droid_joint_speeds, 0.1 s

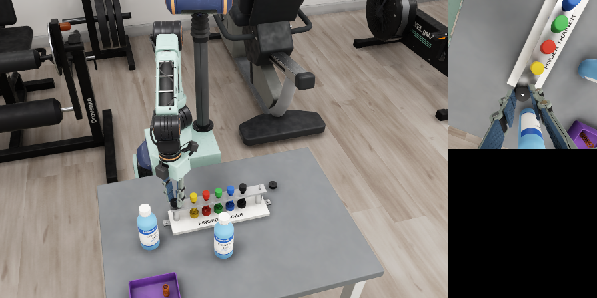R joints -30 2 -41 108 2 71 38, 407 -62 1010, -1 1 -100, 75 66 0, 28. Torso joints 242. Base. Camera 1325 -162 2034, -72 20 -67, 26 97 1

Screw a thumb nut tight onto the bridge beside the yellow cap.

[0.00, 0.02, 0.01, -0.02, 0.00, 0.01, 2.07, 0.88, 0.000, 0.000, 0.000, 0.00]
